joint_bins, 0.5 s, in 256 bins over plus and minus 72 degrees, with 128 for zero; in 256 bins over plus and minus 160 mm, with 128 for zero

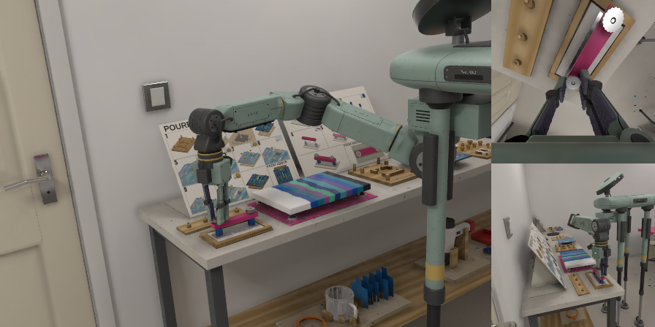R joints -30 115 -98 72 -64 91 163, 454 555 69, 0 0 -100, -88 -48 0, 23. Torso joints 580. Base. Camera -660 1100 539, 83 -48 -26, -52 -85 -9

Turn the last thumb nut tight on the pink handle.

128 128 128 128 128 128 128 81 128 128 128 128
